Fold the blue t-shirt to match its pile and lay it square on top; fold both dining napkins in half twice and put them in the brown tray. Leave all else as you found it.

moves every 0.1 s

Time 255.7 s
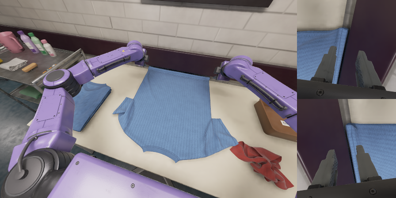C552 R604605384521570568479571433035e616570266 L494605418521571568521429568036e419570325 E517552

hold
hold
hold
hold
hold
R502500480494497500506 L488500482495501502506
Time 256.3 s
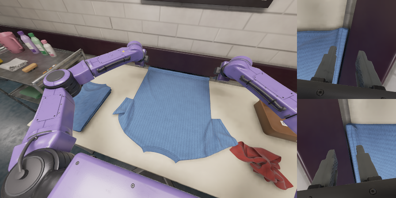C552 R604606384521571568479571433035e616572266 L494606418521571568521429568036e419571325 E517552

R504501459488495500500 L475501463489502505500e471496488
R506501443483493500500 L466501448485503506500e463496484
R505501440482492501500 L466501444484503507500e466495483
R504504442482492501500 L467504445484503507500e468495482
R503506443481492501500 L468507446483503507500
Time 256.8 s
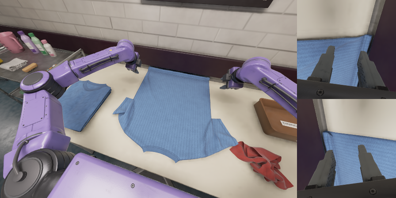C552 R606607362514584552486554417041e624569254 L481607397516584551529446579042e405568319 E517552

R501507442481492500500 L469507445483503507500
R499507441481492500500 L469508444483503507500
R497510440482492501500 L471511443483503507500
R497513442483492502500e510503472 L472514444484503506500e477503480
R496518443485492503500 L474518445485503505500e477506479
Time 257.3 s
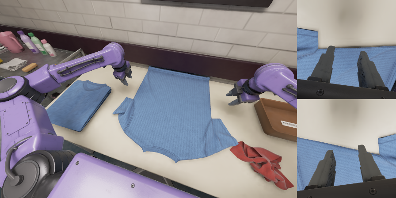C552 R606610338509595531497531405041e629567241 L468610374509595531537468587042e393567310 E517552

R495522445485492503500 L474522446486503505500e479508479
R494526446486492503500 L476526446486502505500
R493529447486492503500 L477528447486502505500
R492531448486492503500 L478530448486502505500
R492530451486492503500 L481530452487503504500
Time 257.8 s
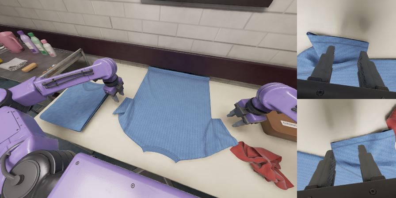C552 R603623311502600508509508401041e632571227 L456622348502600508542492590042e383570299 E517552

R494521467 L487521467491502503500
R497510484 L494510484
hold
R500501500499500500500 L500501500
R500500500
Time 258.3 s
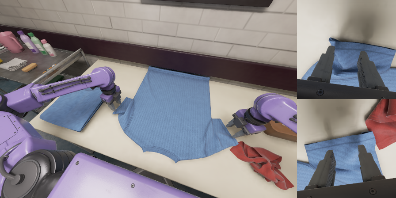C552 R602628302500600501514501401041e632572223 L453628339500600500544500590042e381572296 E517552

R500501499 L500501500
R500507498 L501508500
R501515497 L502515501
R501520496 L503520502
R501520497 L503520502
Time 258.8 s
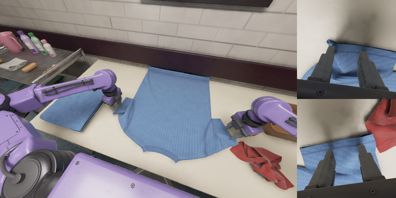C552 R602632301500600500514500401041e632573223 L453632340500600500544500590042e381572297 E517552

R501516498 L501516501
R500512499 L500512500
R500509500 L500509500
R500508500 L500508500
R500506500 L500505500
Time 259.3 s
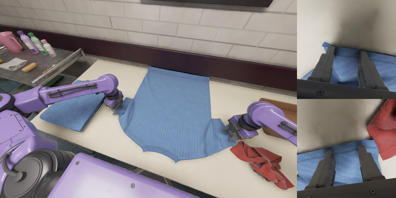C552 R602638301500600500514500401041e632574223 L454638340500600500544500590042e382573298 E517552

hold
hold
R500503500499500500490 L500504501500500500490
R500503500500500500490 L500504501500500500490
R500503500500500500490 L500503500500500500490
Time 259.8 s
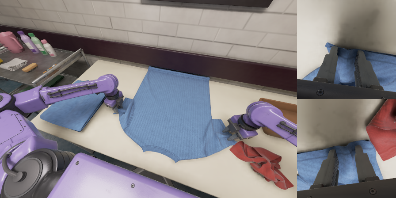C552 R602639301500600500514500401031e632574224 L454638340500600500544500590032e382573298 E517552

R500503501500500500490 L500503501500500500490
R500503501500500500490 L500503501500500500490
R500503501500500501490 L500504501500500500490
R500503500500500501490 L500503501500500500490
R500503500500500500494 L500503501500500500490
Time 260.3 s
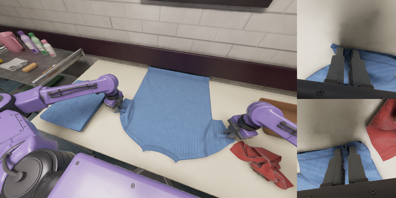C552 R602638301500600500514500401012e632574223 L454638340500600500544500590014e382573298 E517552

R500503501500500500494 L500504501500500500493
L500503501500500500493
L500503501500500500493
hold
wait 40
R501496500497500501500 L497496503498501501500
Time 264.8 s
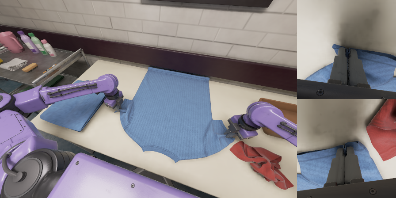C552 R602638301500600501513501401005e632574223 L454638340500600500544500590007e382573298 E517552

R502489500496500501500 L495489505496503501500
R503483499495500502500 L491485508495506501500
R504480498495501501500 L487485508495508501500
R504481495495502501500 L484488508496510501500
R504484494496502501500 L482491508496510501500
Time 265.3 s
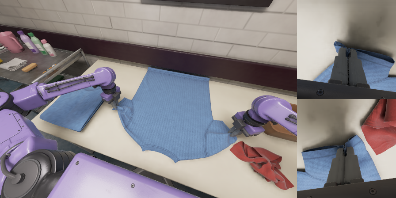C552 R603631300498600493512494401004e632572225 L449633343498600493552507585006e382572298 E517552

R504490489497502501500 L482495504497509501500
R502495485 L484498497498507500500
R499499480498501500500 L487501488
R497501479 L489503482499501501500
R495503478497501501500 L491504479498500501500
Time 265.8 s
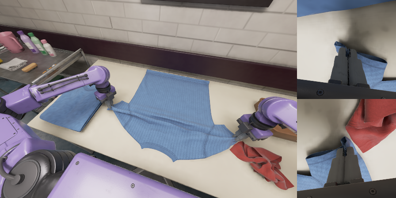C552 R604629293497599490511490401004e632572219 L442632341497599490560510579006e379573293 E517552

R494504478496502501500 L492504478496500502500
R494505477495503501500 L493504478495500502500
R493506478494503501500 L493504478494500502500
R493507478494503501500 L493504478494500502500
R493507480495502501500 L494503480495500501500
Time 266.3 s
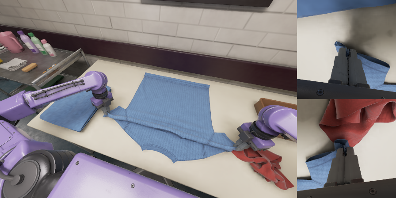C552 R601631283495598483507483402004e632573213 L439634331494598483559517579006e376574288 E517552

R496505486497501501500 L496502486497500501500
hold
R500501498
R501501500499500500500
hold
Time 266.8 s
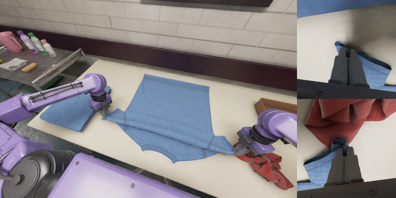C552 R600633279494598480506481402004e632573211 L438634327494598480559520578006e376574286 E517552

R500500500
hold
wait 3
R499502499 L500502499
R497505499 L500504498
R495507498 L501505498
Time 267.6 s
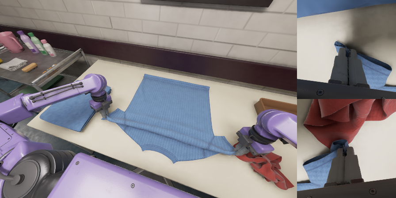C552 R599633279494598480506480402004e632574211 L438635327494598480559520578006e376574286 E517552

R495507498 L501505498
R497505499
hold
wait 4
R500500499
hold
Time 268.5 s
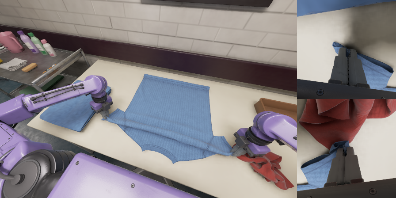C552 R598636279494598480506480402004e632574212 L438636326494598480559520578006e376575286 E517552

hold
hold
R500500500500500500535 L500500500500500500534
hold
hold
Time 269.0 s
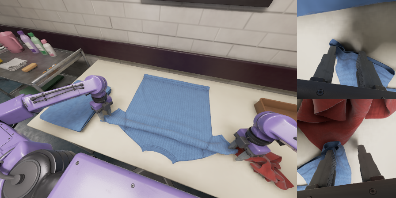C552 R598636278494598480506480402039e632574212 L438636326494598480559520578040e376575286 E517552

hold
hold
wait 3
R499486499 L500486500
R498472499 L501473499
R496465499498502500500 L504465496498498501500
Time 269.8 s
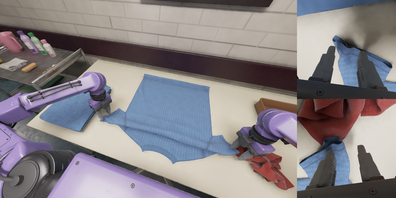C552 R598629278494598480506480402039e632573211 L438630326494598480559520578040e375574286 E517552

R492469499495505500500 L508468494496496503500
R483476500492508500500 L516474491493493505500
R473482501489510500500e502494529 L524481488491491506500
R465488501489510500500 L530487484490490506500e517493530
R464493501490509501500 L530492483491491505500
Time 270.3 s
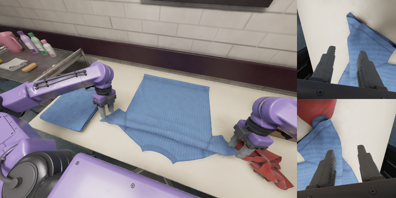C552 R589620278491595469494469405039e632570220 L446620322490595470549531581040e380570295 E517552

R475497501493506501500 L521496488494494503500
hold
hold
L500500499
hold
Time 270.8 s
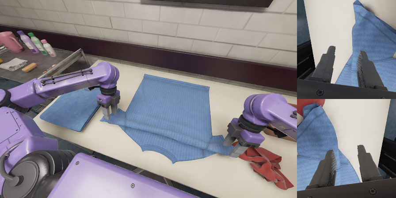C552 R583619279489593464490463408039e632569226 L452619319489593464543537582040e384570299 E517552

R500500500
hold
R491500501499500500460 L508500496499499501460
R475501504497502499500 L522501490497498502500
R462502507495503499500 L535502484496497503500
R456504508494504500500 L541504482495496504500
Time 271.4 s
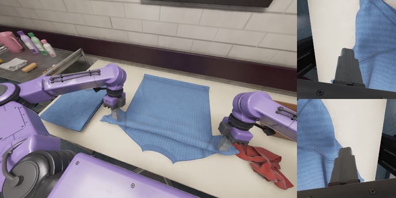C552 R575620280489591461488460409000e631568234 L458620316487591461541540582000e388568305 E517552

R455506507493504500500 L541506481494495504500e532497530
R454507506493505500500 L541507480494495504500e534500529
R455510505492505500500 L540510480493495504500e535503527
R455512505491506501500 L539513480493495505500e535504525
R459516503490506501500 L536516480492494505500e536507522
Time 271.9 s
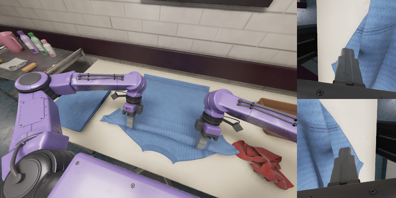C552 R553624283486585449480448417000e624566253 L479624306483585450530552580000e404568318 E517552

R463519501490506501500 L531519480492494505500e532512518
R471521499492505500500e486517524 L523521482493495504500
R478522497495503501500e490519516 L515523486495497502500
R486521496497501501500 L509521490497498501500
R493519497498501501500 L505518493498499500500
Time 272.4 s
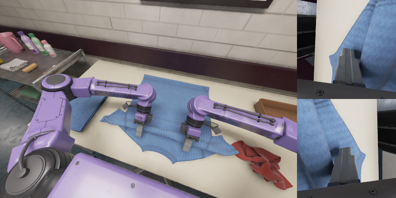C552 R541635282483579442477439424000e617574264 L487635299482579442523561576000e415574324 E517552

R497514498 L502514496
R499511499 L500512498
R500508499 L500508500500500500500
L500504500
hold
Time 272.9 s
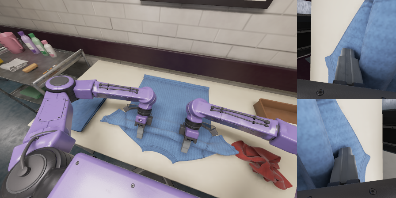C552 R541638282482579441477438425000e617576265 L488638298482579441523562575000e416577324 E517552

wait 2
R498502493 L497502493
R496502486 L495502486
R494502480 L494502480
R494502478 L493502478
R494502478e504505495 L493502479e491505496
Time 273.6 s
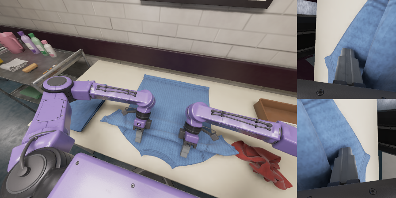C552 R539638277482579441476439425000e618576263 L486638293482579441523561575000e414577323 E517552

R494502479e503506495 L493502479
R494502479 L493502479
R494502479 L493502479
R494502478 L493502479
R494502479 L493502479
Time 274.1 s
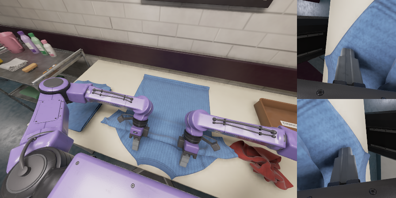C552 R536638267482579441477439425000e619577261 L483638283482579441523561576000e411577322 E517552

R494502479 L493502479
R494502479 L493502478
R494502478e502506497 L493502478e496506497
R494502479 L494501480
R496502486 L496501486
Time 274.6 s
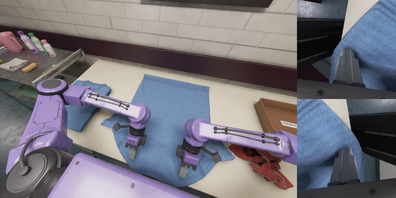C552 R534637258482579441476439425000e620577260 L480637274482579441523562575000e409578321 E517552

R498502493
hold
hold
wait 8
R501491503501499500540 L499491503501499500540
R502480508502499500540 L499481507502499500540
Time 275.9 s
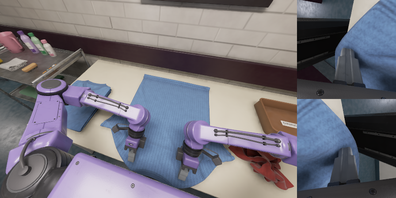C552 R533637256482579441477439425000e620577260 L480637272482579441523562575000e409578321 E517552

R503472512502500499538 L500473513503498501540
R503473515503500499500 L501473517503498501510
R502477518506501500500e501486498 L501475523506494501500e492482494
R499480520509501501500e502490497 L500478528510490501500e487484491
R494483523511502501500 L499479535513487501500e484484489
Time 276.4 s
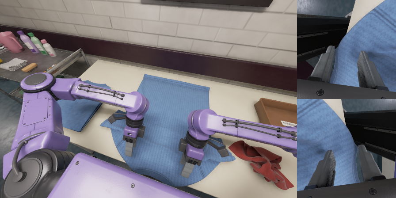C552 R534625263482583448476445420042e620569259 L480625281485583447516555582042e405569318 E517552

R489484526513502501500 L499480542514486501500e483483488
R484485529513502501500 L499482549514486500500e485486488
R481486531513501502500 L499483555515486501500e489490491
R477486532513501502500 L499483558515486501500
R475488532513502502500 L499484560514486501500
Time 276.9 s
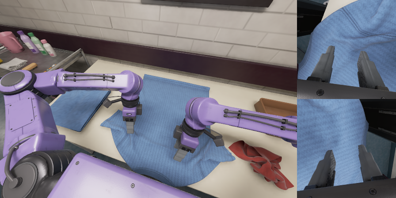C552 R527618277479592466475462411042e616564264 L479616304495594465495534594042e399563314 E517552

R472490531513502502500 L500487561514486500500
R471491531513502502500e480494520 L500488562514486501500
R469492530513502502500e479495520 L502490562514487501500
R468494528513502502500e477496520 L503492562514486501500
R466496525513502502500e476494519 L505494560515486501500
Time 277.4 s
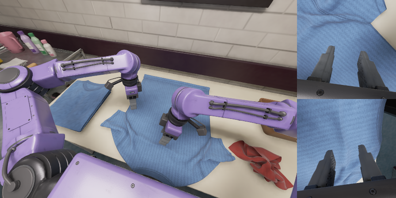C552 R513614291476596486473480406042e607561273 L480611333499599485474514595042e401559314 E517552

R465497522513502502500e476495518 L507496558515485500500
R465499519511502504500e477498516 L509499554514485498500
R465500516508501506500e479505515 L510501551512484495500
R465502515505501507500e481508514 L511503550511484493500
R464502514504501508500e479511514 L511505549510484492500
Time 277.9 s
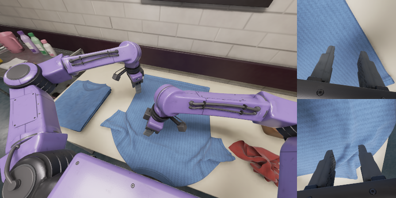C552 R497613300470595501472492404042e596560281 L483609358504600505451497587042e406559318 E517552

R463504514504501508500e477512514 L511506548510484491500
R462505515505501508500e478513513 L511508548510484491500
R461506515505500508500e474513513 L512509548511484491500
R460507515504500508500e474513512 L512511547511483492500
R459508515504501508500e473513511 L513513546510483491500
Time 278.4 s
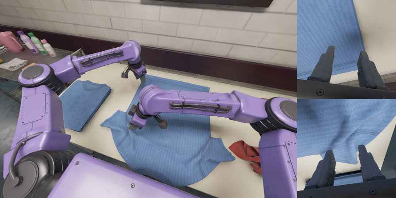C552 R479615307459591507472495404042e585566287 L488613380514596523429493570042e411563321 E517552

R458509515504501508500e472514510 L513515546510484491500
R456511515504501508500e471516509 L513517546510484491500
R456512515504501508500e469517508 L513518545510484492500
R455513515505501508500e468519507 L513519544510483492500
R454514515505501508500 L513522544510484492500
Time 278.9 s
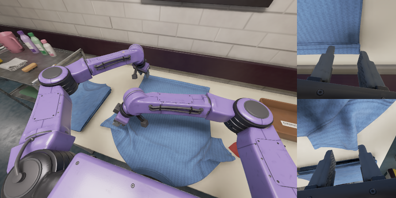C552 R459620314448585513471498404042e570572292 L494620401517590541412495548042e420567325 E517552

R453517514505500508500e464521503 L514524543511484491500e526517509
R456517514504500507500e465521501 L513524540510485492500e526518508
R470512509503500505500 L510518526507490494500
R486506504 L505509512
L502503502502499499500
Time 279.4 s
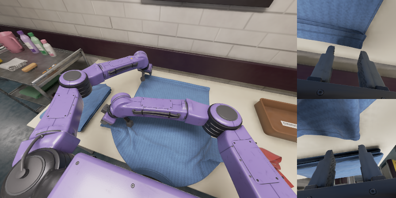C552 R443626319441579517471500404042e557580292 L498628416517582554404500529042e430573327 E517552

L502500499
hold
hold
hold
hold
L501501499
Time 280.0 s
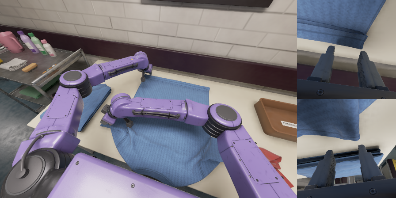C552 R443626319441579518471500404042e557580292 L498628416517582555404500529042e429573328 E517552

L501501500
hold
hold
hold
R497507501 L502505501
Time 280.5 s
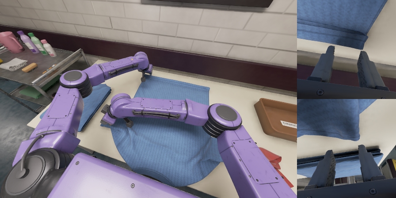C552 R443626319441579518471500404042e557580292 L498629416517582555404500529042e430573328 E517552

R494515502 L503510503
R493522502 L504515504
R494522502e493513498 L503515504
R496518501 L502513502
R498512500 L502510501
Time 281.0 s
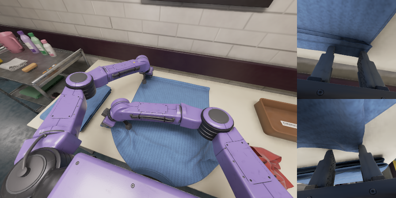C552 R440635320441579518471500404042e554584291 L500635418517582555404500529042e433576328 E517552

R500509500 L501508500
R501508500 L500508500
L500506500
R501503500
hold
hold
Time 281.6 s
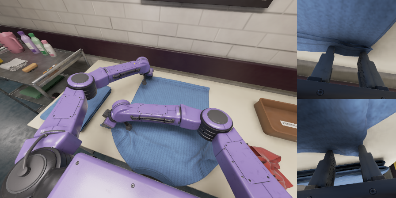C552 R440637320441578518471500404042e554585292 L500636418517582555404500529042e433577329 E517552

R500503501500500499490 L500504500499500501490
R500503501500500499490 L500504500499500500490
R500503501500500499490 L500504500499500500490
R500503501500500500490 L499504500500500500490
R501503501500500500490 L499504500500500501490
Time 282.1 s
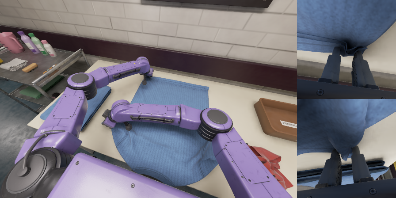C552 R440637320441579518471500404022e554585292 L500636418517582555404500529023e433577329 E517552

R501503502500500499490 L499504501499500501490
R501503502500500499492 L499504501499500500491
R500503502500500499494 L500504501499500500493
L500504501500500500495
hold
